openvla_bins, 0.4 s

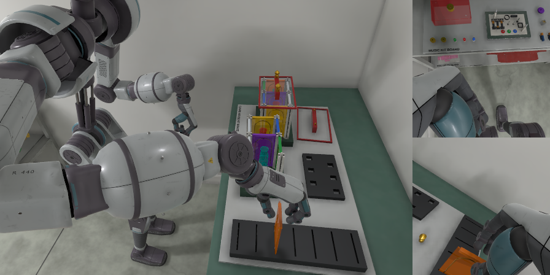R 188 191 710, 13 76 64, 97 3 -23, 24, tips 22 35 153, 34 79 155, 9 81 155. L -138 -2 1334, -58 80 15, -76 -46 -46, 0, tips 30 -55 100, 26 -60 154, 8 -54 93. Base. Camera 1635, -7 -75 -65

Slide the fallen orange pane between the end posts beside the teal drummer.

130 133 136 128 128 128 17 127 133 128 128 121 128 128 123 128 128 128 128 128 128 128 0 128 128 128 128 128 128 128 128 128 128 128 128
